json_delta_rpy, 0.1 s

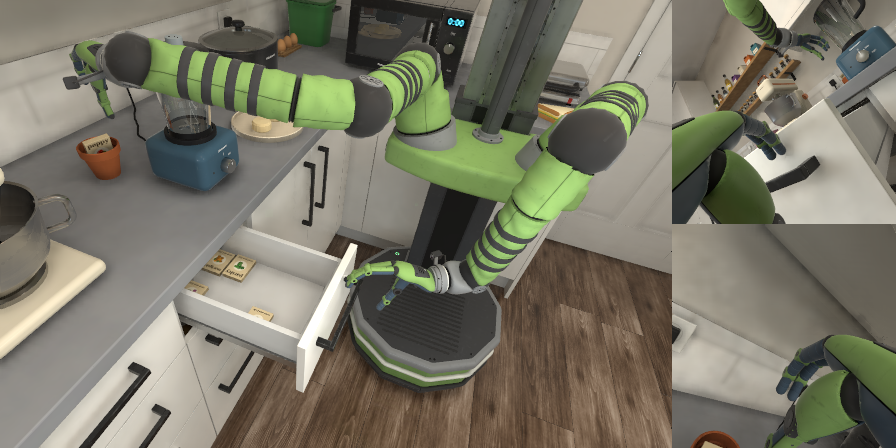R 548 -792 408, -24 -50 -83, -34 -75 56, 69, tips 15 0 145, 23 83 143, 6 83 144. L 524 -176 64, 38 -67 -64, -32 55 -77, 118, tips 15 28 141, 22 -109 145, 6 -110 144. Camera 1079 -101 747, -72 -22 -65, -36 93 8

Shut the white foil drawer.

{"right": {"grip": 0.59}, "left": {"position": {"x": -0.1, "y": -19.5, "z": 0.0}}}
